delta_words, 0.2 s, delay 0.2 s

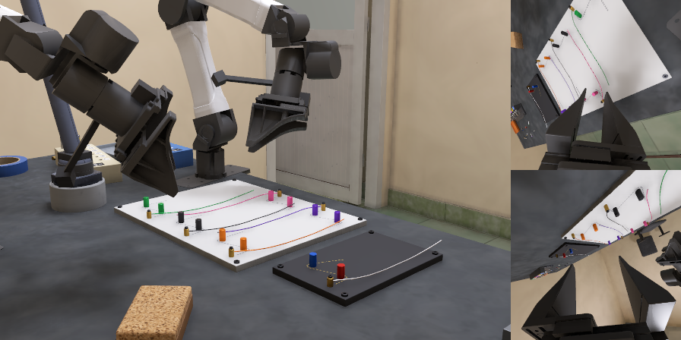R -126 220 808, 76 60 23, -17 -17 97, 75. L -10 232 1089, -21 85 -48, 10 50 86, 32. Camera 330, 0 25 97, 100 1 0

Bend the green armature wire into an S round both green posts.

R right 1 up 7 near 16 cw 3 L left 18 down 9 near 16 cw 37 tipright 14 close 11
